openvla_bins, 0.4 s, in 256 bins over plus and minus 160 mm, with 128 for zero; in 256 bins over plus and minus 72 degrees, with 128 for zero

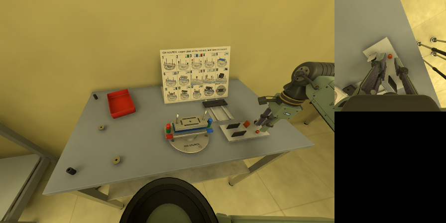R 428 64 512, 0 70 72, -35 67 -66, 21. Base. Head 2 45. Camera 1329, 0 -70 -71

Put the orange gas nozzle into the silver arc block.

128 140 140 128 128 128 46 128 128 128 128 128
